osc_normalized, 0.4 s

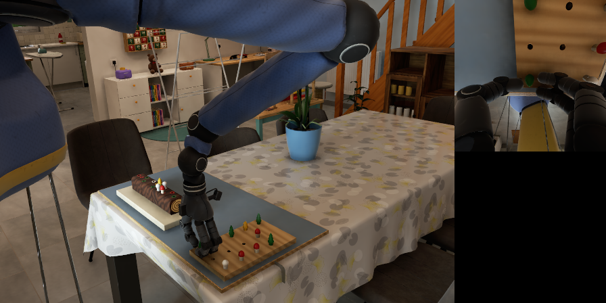R 467 -279 38, 0 0 -100, -54 -84 0, 23, tips 0 -24 159, 15 22 160, -15 22 160. Camera -398 -737 670, 87 36 -34, 37 -93 -4

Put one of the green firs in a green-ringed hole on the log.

[0.000, 0.000, 0.000, 0.000, 0.000, 0.000, 0.91, 0.000, 0.056, 0.000, 0.000, -0.057, 0.001, 0.000, -0.052, 0.001]
